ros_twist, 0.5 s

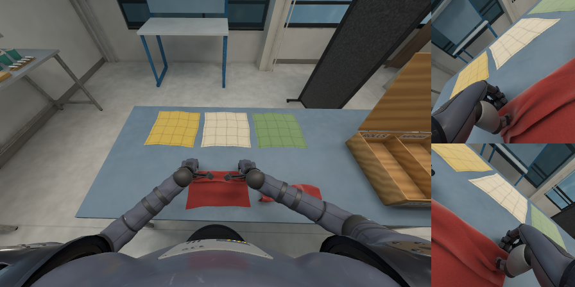R 434 -134 15, 3 0 -100, 100 -1 3, 22, tips 15 30 123, 21 65 125, 4 68 125, -12 63 122, -28 65 110. L 441 105 15, 3 0 -100, -100 1 -3, 23, tips 15 -30 123, 21 -67 125, 4 -68 125, -12 -65 122, -27 -66 109. Base. Head 0 54. Camera 121 0 716, 58 0 -81, 0 -100 0

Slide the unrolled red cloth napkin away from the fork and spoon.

right_twist: {linear: {x: -0.007, y: 0.000, z: 0.001}, angular: {x: -0.01, y: -0.05, z: 0.00}}
right_gripper: {position: 0.009}
right_thumb: {thumb_x: 0.000, thumb_y: 0.009, thumb_z: -0.002}
right_index: {index_x: 0.000, index_y: -0.008, index_z: -0.001}
right_middle: {middle_x: 0.000, middle_y: -0.006, middle_z: 0.000}
right_ring: {ring_x: 0.000, ring_y: -0.003, ring_z: 0.000}
right_little: {little_x: 0.001, little_y: -0.006, little_z: 0.000}
left_twist: {linear: {x: -0.008, y: 0.000, z: 0.001}, angular: {x: 0.00, y: -0.05, z: 0.00}}
left_gripper: {position: 0.011}
left_thumb: {thumb_x: -0.001, thumb_y: -0.006, thumb_z: 0.002}
left_index: {index_x: 0.000, index_y: 0.010, index_z: -0.001}
left_middle: {middle_x: 0.000, middle_y: 0.016, middle_z: 0.001}
left_ring: {ring_x: 0.000, ring_y: 0.008, ring_z: 0.000}
left_little: {little_x: 0.000, little_y: 0.008, little_z: 0.000}
cmd_vel: {linear: {x: 0.000, y: 0.000}, angular: {z: 0.000}}
head: {pan: 0.00, tilt: 0.00}
